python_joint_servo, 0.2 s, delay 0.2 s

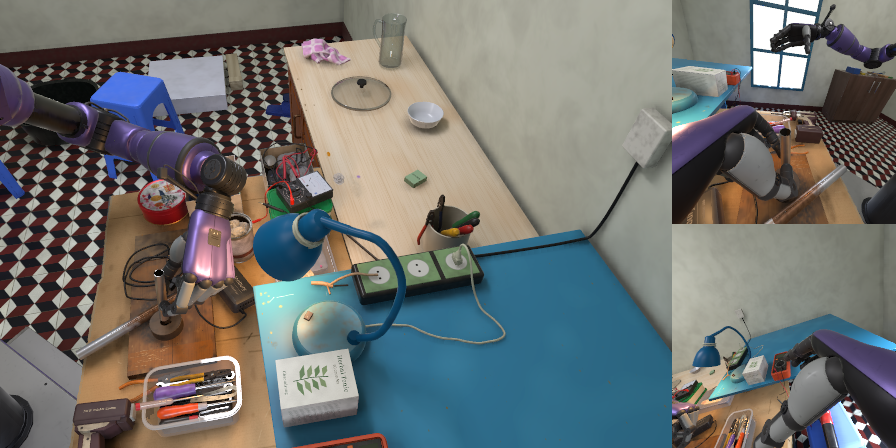R joints 54 37 -48 102 -92 46 -146, 749 -20 375, -28 77 -57, 91 40 10, 168, tips 26 -19 216, 37 182 218, 7 183 219, -22 184 213, -49 181 180. L joints -18 38 20 117 96 -81 -17, 408 404 122, -35 -58 -73, -83 56 -5, 4, tips 29 -61 195, 31 -103 197, 11 -79 109, -18 -76 98, -39 -73 89. Torso joints 414. Camera 1103 37 1142, -35 58 -74, 85 53 2
right.servo_j([0.938, 0.646, -0.837, 1.781, -1.604, 0.811, -2.546])
right.gripper.move(0.168)
right.move_thumb(0.026, -0.019, 0.216)
right.move_index(0.037, 0.182, 0.218)
right.move_middle(0.007, 0.183, 0.219)
right.move_ring(-0.022, 0.184, 0.213)
right.move_little(-0.049, 0.181, 0.180)
left.servo_j([-0.311, 0.665, 0.343, 2.036, 1.675, -1.419, -0.297])
left.gripper.move(0.004)
left.move_thumb(0.029, -0.061, 0.195)
left.move_index(0.031, -0.103, 0.197)
left.move_middle(0.011, -0.079, 0.109)
left.move_ring(-0.018, -0.076, 0.098)
left.move_little(-0.039, -0.073, 0.089)
torso.move(0.414)

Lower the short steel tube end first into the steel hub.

right.servo_j([0.938, 0.646, -0.837, 1.779, -1.602, 0.812, -2.549])
right.move_thumb(0.026, -0.018, 0.216)
left.servo_j([-0.292, 0.683, 0.313, 2.025, 1.662, -1.427, -0.253])
left.gripper.move(0.000)
left.move_thumb(0.030, -0.070, 0.192)
left.move_index(0.033, -0.094, 0.194)
left.move_little(-0.038, -0.073, 0.089)
